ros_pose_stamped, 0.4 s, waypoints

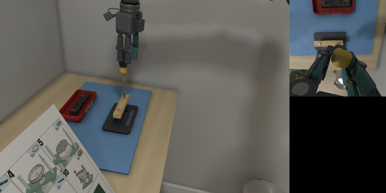R 744 -436 1056, 2 1 -100, 2 -100 -1, 31. Base. Camera 346 209 1360, 38 -76 -53, -88 -48 7
pose: {position: {x: 0.7440, y: -0.4364, z: 1.0561}, orientation: {x: -1.000, y: -0.009, z: -0.010, w: 0.004}}
gripper: {position: 0.0310}
base: {forward: 0.0000, left: 0.0000, turn_left: 0.000}

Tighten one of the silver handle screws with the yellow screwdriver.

pose: {position: {x: 0.7423, y: -0.4308, z: 1.0517}, orientation: {x: -0.906, y: 0.424, z: -0.002, w: 0.006}}
gripper: {position: 0.0216}
